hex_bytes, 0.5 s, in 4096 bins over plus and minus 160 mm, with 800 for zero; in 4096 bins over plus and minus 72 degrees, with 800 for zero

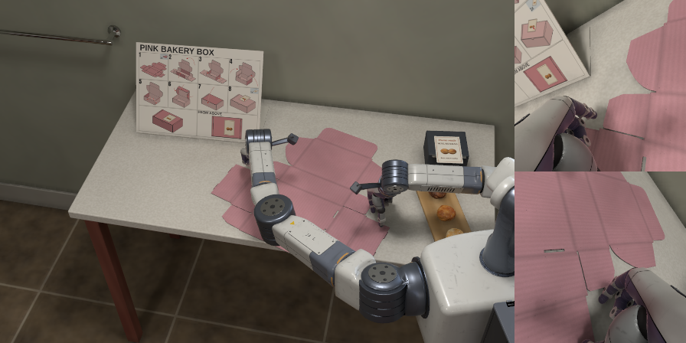R 268 1512 1269, 5 97 -24, -20 25 95, 34, tips 15 13 125, 15 80 125, 7 44 75, -10 40 66, -21 39 60. L -63 1505 1450, 3 99 -13, 19 -13 -97, 72, tips 15 12 123, 15 -106 124, 6 -44 74, -10 -40 66, -21 -39 60. Camera 1540, -4 72 69, 100 5 0

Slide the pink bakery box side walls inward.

807815846800800800A728008008008008008008008008008008008008008008008027DF8B37FA802800403800800800800800800800800800800800800800800800
